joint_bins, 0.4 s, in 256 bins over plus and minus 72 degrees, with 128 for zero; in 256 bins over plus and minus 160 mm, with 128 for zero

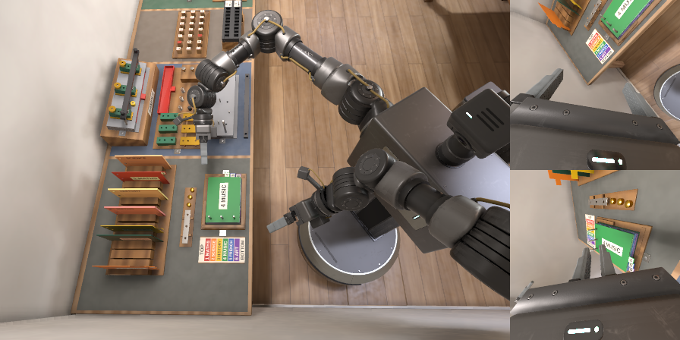R joints 97 83 -104 99 -34 34 -38, 525 -439 148, 45 71 -54, -12 -55 -83, 17. L joints 147 -12 -106 117 -55 2 128, 431 -96 285, 59 -19 -78, -79 1 -61, 110. Torso joints 675. Base. Camera 575 22 1063, -18 -34 -92, -85 53 -3

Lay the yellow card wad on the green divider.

137 120 128 141 124 77 131 39 128 128 128 128 128 128 128 255 129 128 128 128
